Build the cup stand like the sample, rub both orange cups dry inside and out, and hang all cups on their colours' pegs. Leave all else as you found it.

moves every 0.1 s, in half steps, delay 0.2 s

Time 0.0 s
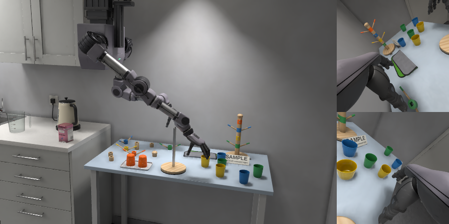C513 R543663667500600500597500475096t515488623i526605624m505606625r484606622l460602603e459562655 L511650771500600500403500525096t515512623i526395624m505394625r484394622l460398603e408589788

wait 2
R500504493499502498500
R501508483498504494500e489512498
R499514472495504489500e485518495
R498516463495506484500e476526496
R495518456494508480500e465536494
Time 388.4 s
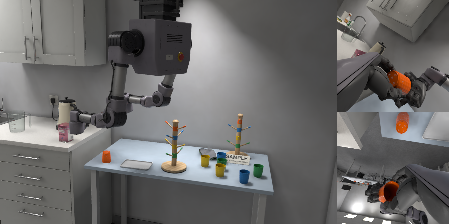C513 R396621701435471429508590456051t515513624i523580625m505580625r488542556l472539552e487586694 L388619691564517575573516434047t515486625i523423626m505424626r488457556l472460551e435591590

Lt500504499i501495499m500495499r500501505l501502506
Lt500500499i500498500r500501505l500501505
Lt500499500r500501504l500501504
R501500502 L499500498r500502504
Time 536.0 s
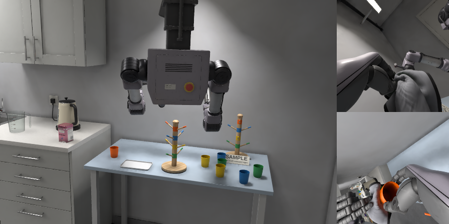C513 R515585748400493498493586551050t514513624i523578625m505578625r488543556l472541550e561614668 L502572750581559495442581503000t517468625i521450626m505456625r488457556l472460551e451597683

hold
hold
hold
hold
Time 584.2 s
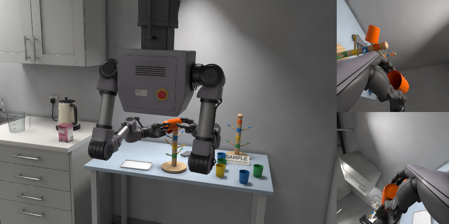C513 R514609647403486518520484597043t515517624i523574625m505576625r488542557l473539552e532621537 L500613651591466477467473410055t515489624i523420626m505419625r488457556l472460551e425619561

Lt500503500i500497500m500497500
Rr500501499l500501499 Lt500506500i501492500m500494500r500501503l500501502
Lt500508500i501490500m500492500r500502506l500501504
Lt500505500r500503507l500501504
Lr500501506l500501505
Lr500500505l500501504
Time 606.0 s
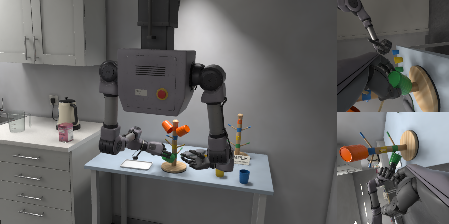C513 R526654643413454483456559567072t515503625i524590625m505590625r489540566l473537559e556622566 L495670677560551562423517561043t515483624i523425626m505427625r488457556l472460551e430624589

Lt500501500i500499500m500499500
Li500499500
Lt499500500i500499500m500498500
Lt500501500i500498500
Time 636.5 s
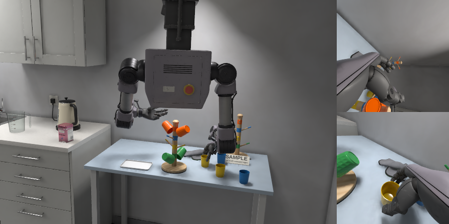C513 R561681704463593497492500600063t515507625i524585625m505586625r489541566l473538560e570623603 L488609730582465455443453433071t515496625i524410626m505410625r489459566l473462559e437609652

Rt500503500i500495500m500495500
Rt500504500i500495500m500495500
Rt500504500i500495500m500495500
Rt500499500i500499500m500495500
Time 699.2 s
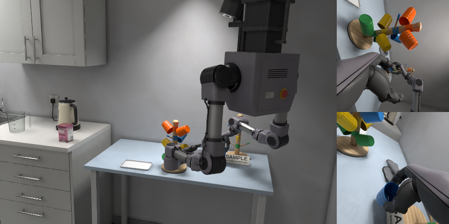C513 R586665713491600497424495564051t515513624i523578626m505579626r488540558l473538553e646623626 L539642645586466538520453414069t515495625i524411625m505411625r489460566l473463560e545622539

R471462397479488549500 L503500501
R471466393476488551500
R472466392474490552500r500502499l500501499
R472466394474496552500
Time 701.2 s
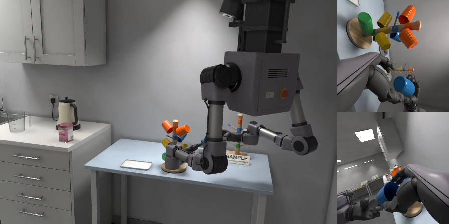C513 R562634655414534462450457575051t515513624i523578626m505579626r488543555l472540550e661617590 L540642645586466538520453414069t515495625i524411626m505411625r489460566l473462560e547622539

L533488514t500500499i500499500m500501500
L525488512t500496500i500501500m500502500r500500499l500500499
L517494508t499500500m500501500r500500499l500500501
Lt500498500i500499500r500500499l500500501
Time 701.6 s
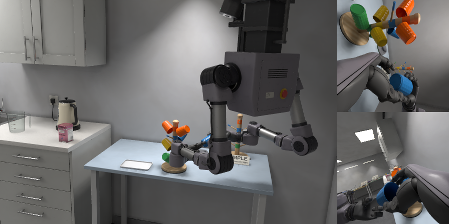C513 R562634655414534462450457575051t515513624i523578626m505579626r488543555l472540550e661617590 L547639648586467538519453414064t515492624i524413626m505415625r489460566l473462559e554622542

Lt500494500i500502500m500503500l500500499
Lt500499500m500500499r500500501l500500499
L500498500t500497500m500502500r500500501
Lt500503500m500498500l500500501
Lt500499500m500501501
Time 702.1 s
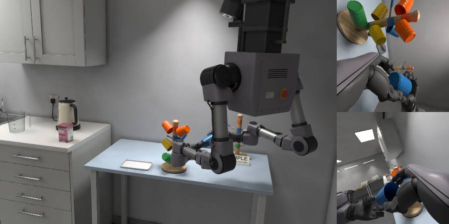C513 R562634655414534462450457575051t515513624i523578626m505579626r488543555l472540550e661617590 L548639649586467538519453414057t515488625i524415626m505417625r489460566l473462559e555622543

L503500501t500496500i500504500m500505500
Lm500505500
L504500502t500496500i500504500m500505500
L503498501t500496500i500505500m500505500
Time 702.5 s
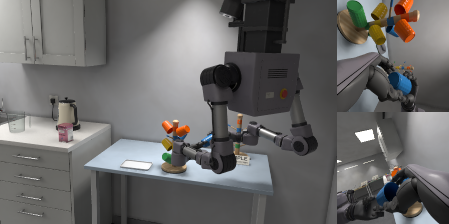C513 R562634655414534462450457575051t515513624i523578626m505579626r488543555l472540550e661617590 L548639649586467538519453414051t515486625i524419626m505420625r489460566l473462560e556622543

Lt500496500i500505500m500505500
Lt500496500i500505500m500502500
Lt500501500i499506500m500500499
Lt500499500i500502500m500502500
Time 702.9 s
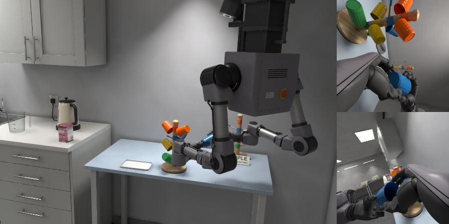C513 R562634655414534462450457575051t515513624i523578626m505579626r488543555l472540550e661617590 L548639649586467538519453414045t515483625i523424626m505424626r489460566l473462560e556622543

Lt500494499i500503499m500504499r500500499l500500499
R500500500 Lt501487498i500504499m500506499r500500497l500500497
Lt501485497i500506498m500507498
Lt501487498r500500497
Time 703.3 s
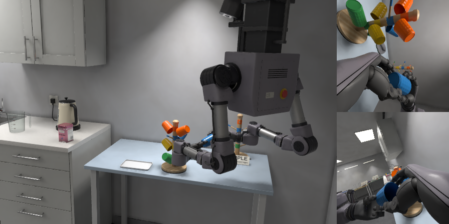C513 R562634655414534462450457575051t515513624i523578626m505579626r488543555l472540550e661617590 L548639649586467538519453414043t515483624i523425625m505424625r489460565l473462559e556622543

Lt501487498i499507499m500508498r500500497l500500498
Ll500500498
Lr500500497l500500498
Rt500509499i500496499m500495499 Lr500500497l500500498
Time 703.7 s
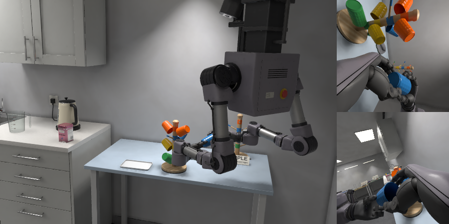C513 R562634655414534462450457575051t515513624i523578626m505579626r488543555l472540550e661617590 L548639649586467538519453414042t515482624i523425625m505424625r489460561l473462556e556622543

Rt500503500i500499500m500498500
Rt500499500i500501500m500501500 Lr500499497l500499498
hold
Rt500499500i500501500m500501500
Ri500501500m500501500 Lr500499499l500499498
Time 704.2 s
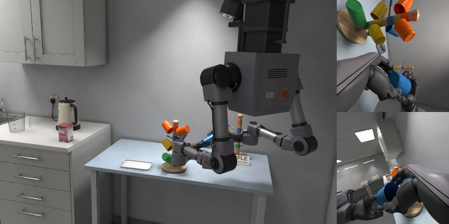C513 R562634655414534462450457575054t515511624i523579626m505580626r488543555l472540550e661617590 L548639649586467538519453414042t515482624i523425625m505425625r488459557l473461553e556622543

Rt500497500i500503500m500503500
Rt500494500i501508500m500507500r500499503l500499503
Rt500492500i501510500m500509500r500499505l501498505 Lr500499499l500499499
Rt500495500r500499505l501497506
Rt500498500r500499505l500499505
Rr500499505l500500504
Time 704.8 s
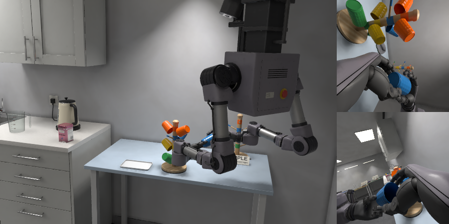C513 R562634655414534462450457575069t515504624i524588626m505588626r488542559l473538554e661617590 L548639649586467538519453414042t515482624i523425625m505425625r488458556l472460551e556622543

Rr500499504 L498500501
R507498503r500498503 L489502498501500502500
R513494506r500499502l500500501 L475500495499500506500
R520492509 L455494493496498512500
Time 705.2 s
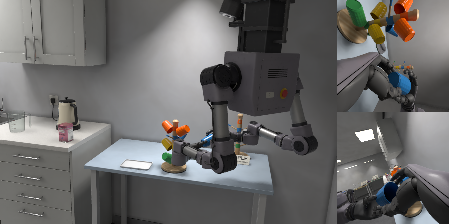C513 R562634655414534462450457575071t515503624i524590626m505590626r489541564l473538559e662617590 L548639649586467538519453414042t515482624i523425625m505425625r488457555l472460551e555622543

R521492510 L436486494491496520500
R520492509 L415476493488494529500
R519492507 L400470496486492538500
R513494506 L388468501488488544500
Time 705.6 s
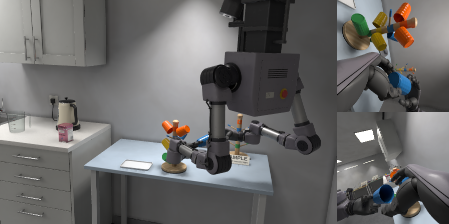C513 R566632657414534462450457575071t515503624i524590626m505590626r489540566l473538559e669615594 L538638648589478540526452416042t515482624i523425625m505425625r488457555l472460551e545622539

R508496505 L387470509491484544500
R504498502 L386474515492482546500
L385476522493480548500
L392480532494478549500
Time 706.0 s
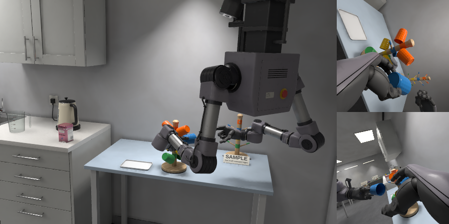C513 R569631658414534462450457575071t515503624i524590626m505590626r489540566l473538559e673614596 L515633649587509549548456424042t515482624i523425625m505425625r488457555l472460551e529621537

L404486539494476547500
R501500502 L421490544494478542500
L439494542495480537500
L458496534497486528500
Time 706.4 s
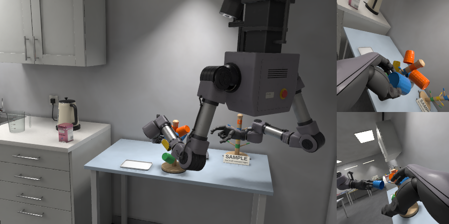C513 R569631658414534462450457575071t515503624i524590626m505590626r489540566l473538559e673614596 L492630655570539560571473434042t515482624i523425625m505425625r488457555l472460551e524621546

L478500524498490518500
L490500514
hold
hold
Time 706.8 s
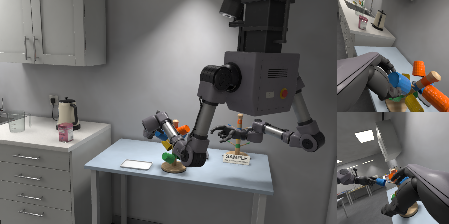C513 R569631658414534462450457575071t515503624i524590626m505590626r489540566l473538559e673614596 L484629662557551564580485442042t515482624i523425625m505425625r488457555l472460551e527622554

L500502500500498500500
hold
hold
L508508512
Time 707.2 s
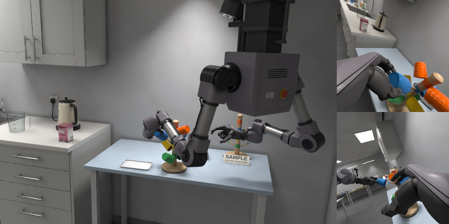C513 R569631658414534462450457575071t515503624i524590626m505590626r489540566l473538559e673614596 L484629662556551565580485443042t515482624i523425625m505425625r488457555l472460551e527622554

L517516522
L526524533
L530528535502502499500
L533530536
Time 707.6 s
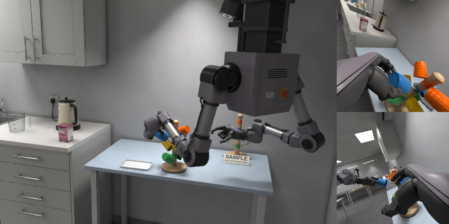C513 R569631658414534462450457575071t515503624i524590626m505590626r489540566l473538559e673614596 L486632665556551565580485443042t515482624i523425625m505425625r488457555l472460551e532623559

L530528535500500500500
L526526529
L520522523
L513516513
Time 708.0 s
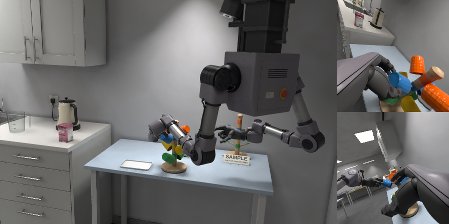C513 R569631658414534462450457575071t515503624i524590626m505590626r489540566l473538559e673614596 L492638673557551565580485442042t515482624i523425625m505425625r488457555l472460551e539623567

L507510507
hold
hold
hold
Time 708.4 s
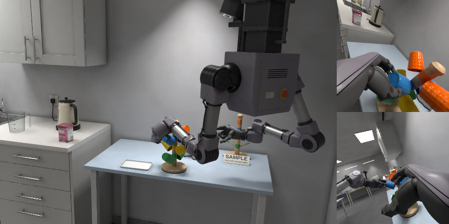C513 R569631658414534462450457575071t515503624i524590626m505590626r489540566l473538559e673614596 L495641675557551565580485442042t515482624i523425625m505425625r488457555l472460551e542622569

Lt500493499i500503500m500504499
Lt501500500i500501500m500501500
Lt500501500i500499500m500499500
hold
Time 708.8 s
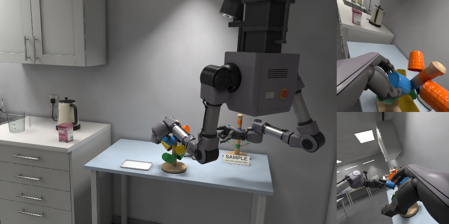C513 R569631658414534462450457575071t515503624i524590626m505590626r489540566l473538559e673614596 L495641675557551565580485442043t515482624i523425625m505424625r488457555l472460551e542622569

Lt499500500i500499500m500498500
Lt500501500i500499500
Lt500505500i500495500m500495500r500500501
Lt500508500i501492500m500492500r500502505l500501504
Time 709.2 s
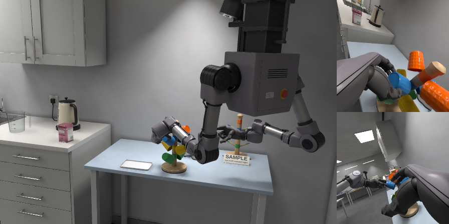C513 R569631658414534462450457575071t515503624i524590626m505590626r489540566l473538559e673614596 L495641675557551565580485442046t515484624i523423625m505423625r488457555l472460551e542622569

Lt500508500i501492500m500492500r500503506l501503505
Lt500505500r500503507l501502506
Lr500501506l500501505
Li500499500l500500504
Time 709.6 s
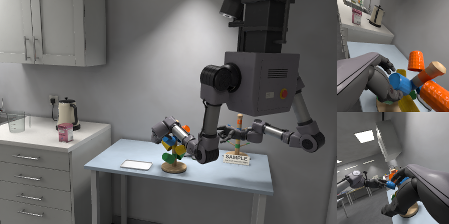C513 R569631658414534462450457575071t515503624i524590626m505590626r489540566l473538559e673614596 L495641675557551565580485442061t515492624i524416626m505415625r489460560l473462555e542622569

L495496496
L486488485
L475478473r500500501
L469472463
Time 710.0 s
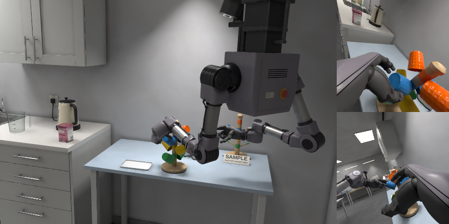C513 R569631658414534462450457575071t515503624i524590626m505590626r489540566l473538559e673614596 L494640675557551565580485442064t515493624i524414626m505414625r489460565l473462559e540623567

L466466458
L462458456
L463458457
L467462464
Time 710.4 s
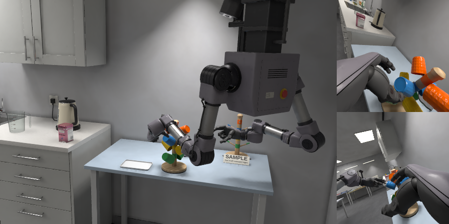C513 R569631658414534462450457575071t515503624i524590626m505590626r489540566l473538559e673614596 L487634667556551565580485442064t515493624i524414626m505414625r489460566l473462559e531623558

L477472472
L482480480
L491488489
hold
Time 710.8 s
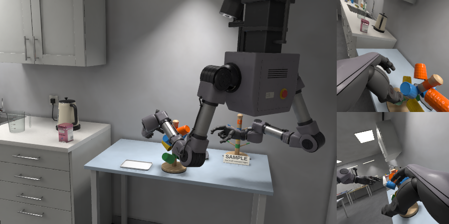C513 R569631658414534462450457575071t515503624i524590626m505590626r489540566l473538559e673614596 L481626659556551565580485442064t515493624i524414626m505414625r489460566l473462559e523621551

hold
L500500500
hold
hold
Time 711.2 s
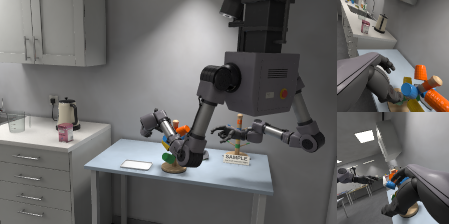C513 R569631658414534462450457575071t515503624i524590626m505590626r489540566l473538559e673614596 L481626659557551565580485442064t515493624i524414626m505414625r489460566l473462559e522621550

hold
hold
hold
hold
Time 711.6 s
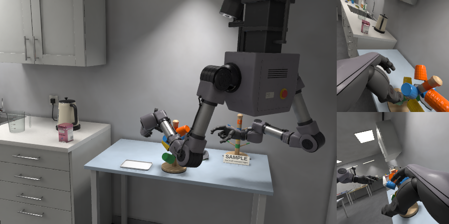C513 R569631658414534462450457575071t515503624i524590626m505590626r489540566l473538559e673614596 L481625659557551565580485442064t515493624i524414626m505414625r489460566l473462559e521620550

hold
hold
hold
hold
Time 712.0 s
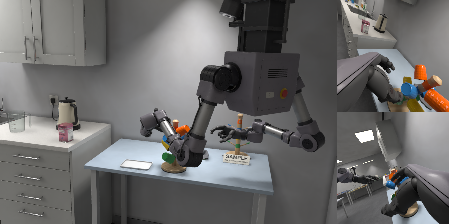C513 R569631658414534462450457575071t515503624i524590626m505590626r489540566l473538559e673614596 L481626659557551565580485442064t515493624i524414626m505414625r489460566l473462559e521620550

done
